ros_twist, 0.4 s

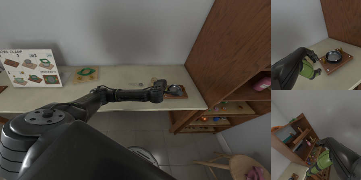R 207 -455 430, 80 47 -37, 53 -85 6, 96, tips 15 -12 123, 21 106 124, 4 106 125, -13 107 122, -28 104 102. L 531 40 128, 39 -23 -89, -89 -32 -31, 28, tips 15 -25 124, 24 -68 125, 6 -68 125, -10 -41 66, -21 -39 60. Base. Head 27 51. Camera 88 33 614, 56 29 -78, 46 -89 0

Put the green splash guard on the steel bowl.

right_twist: {linear: {x: -0.002, y: 0.000, z: 0.000}, angular: {x: 0.00, y: 0.00, z: 0.00}}
right_gripper: {position: 0.096}
right_thumb: {thumb_x: 0.000, thumb_y: 0.000, thumb_z: 0.000}
right_index: {index_x: 0.000, index_y: 0.000, index_z: 0.000}
right_middle: {middle_x: 0.000, middle_y: 0.000, middle_z: 0.000}
right_ring: {ring_x: 0.000, ring_y: 0.000, ring_z: 0.000}
right_little: {little_x: 0.000, little_y: 0.000, little_z: 0.000}
left_twist: {linear: {x: -0.092, y: 0.111, z: 0.006}, angular: {x: 0.10, y: 0.18, z: -0.25}}
left_gripper: {position: 0.028}
left_thumb: {thumb_x: 0.000, thumb_y: 0.000, thumb_z: 0.000}
left_index: {index_x: 0.000, index_y: 0.000, index_z: 0.000}
left_middle: {middle_x: 0.000, middle_y: 0.000, middle_z: 0.000}
left_ring: {ring_x: 0.000, ring_y: 0.000, ring_z: 0.000}
left_little: {little_x: 0.000, little_y: 0.000, little_z: 0.000}
cmd_vel: {linear: {x: 0.000, y: 0.000}, angular: {z: 0.000}}
head: {pan: 0.00, tilt: 0.00}
